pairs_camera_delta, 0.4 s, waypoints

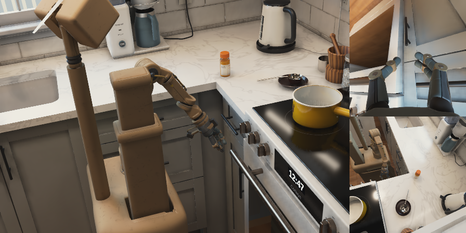R 179 112 1760, 60 73 32, 16 -50 85, 27, tips 0 -21 122, 10 20 123, -10 20 123. Camera 1745, -9 -86 -50

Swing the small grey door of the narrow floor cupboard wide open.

position x=+8 y=+86 z=+49 grip=-1 thumb thumb_x=+0 thumb_y=+0 thumb_z=+0 index index_x=+0 index_y=+0 index_z=+0 middle middle_x=+0 middle_y=+0 middle_z=+0
